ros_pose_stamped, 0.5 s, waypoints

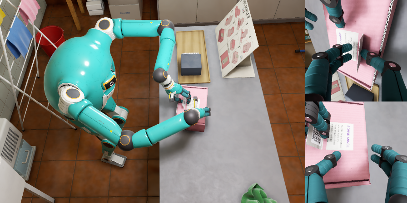R 643 -40 113, 9 64 -76, 97 10 20, 61, tips 0 -40 146, 12 38 147, -12 38 147. L 559 8 105, 53 5 -85, -84 -7 -53, 16, tips 0 17 145, 12 -16 146, -12 -16 147. Base. Camera 707 -810 1386, -21 51 -84, 96 27 -7
right_pose: {position: {x: 0.6427, y: -0.0400, z: 0.1135}, orientation: {x: -0.602, y: -0.719, z: -0.292, w: 0.185}}
right_gripper: {position: 0.0605}
right_thumb: {thumb_x: 0.0000, thumb_y: -0.0395, thumb_z: 0.1458}
right_index: {index_x: 0.0115, index_y: 0.0381, index_z: 0.1466}
right_middle: {middle_x: -0.0115, middle_y: 0.0381, middle_z: 0.1470}
left_pose: {position: {x: 0.5590, y: 0.0084, z: 0.1049}, orientation: {x: -0.707, y: 0.651, z: -0.185, w: 0.206}}
left_gripper: {position: 0.0160}
left_thumb: {thumb_x: 0.0000, thumb_y: 0.0175, thumb_z: 0.1454}
left_index: {index_x: 0.0115, index_y: -0.0157, index_z: 0.1461}
left_middle: {middle_x: -0.0115, middle_y: -0.0156, middle_z: 0.1466}
base: {forward: 0.0000, left: 0.0000, turn_left: 0.000}

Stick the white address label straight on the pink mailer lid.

right_pose: {position: {x: 0.6348, y: -0.0454, z: 0.0945}, orientation: {x: -0.587, y: -0.732, z: -0.288, w: 0.189}}
right_gripper: {position: 0.0603}
right_thumb: {thumb_x: 0.0000, thumb_y: -0.0390, thumb_z: 0.1460}
right_index: {index_x: 0.0115, index_y: 0.0383, index_z: 0.1466}
right_middle: {middle_x: -0.0115, middle_y: 0.0386, middle_z: 0.1469}
left_pose: {position: {x: 0.5556, y: 0.0079, z: 0.1080}, orientation: {x: -0.707, y: 0.651, z: -0.184, w: 0.205}}
left_gripper: {position: 0.0155}
left_thumb: {thumb_x: 0.0000, thumb_y: 0.0172, thumb_z: 0.1453}
left_index: {index_x: 0.0115, index_y: -0.0159, index_z: 0.1456}
left_middle: {middle_x: -0.0115, middle_y: -0.0151, middle_z: 0.1465}
base: {forward: 0.0000, left: -0.0002, turn_left: 0.000}
